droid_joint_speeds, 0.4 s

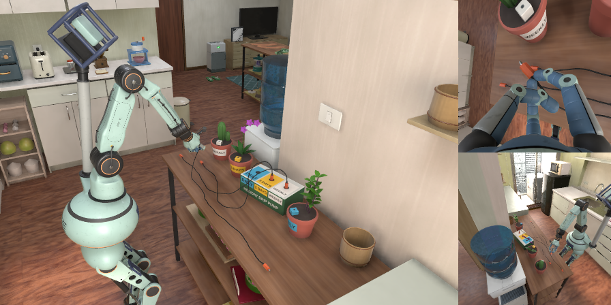R joints -5 10 132 108 19 21, 472 119 134, 55 36 -75, -32 -74 -59, 14, tips 0 28 102, 11 1 143, -5 -2 140. Torso joints 284. Base. Camera -182 -1401 1017, 42 77 -48, 88 -48 1

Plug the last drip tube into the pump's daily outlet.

[0.30, -0.12, -0.15, -0.90, -0.01, 0.04, 0.92, 0.000, 0.000, 0.000, 0.000, 0.000, 0.000, 0.000, 0.000, 0.000, 0.000, 0.000, 0.000, 0.000]
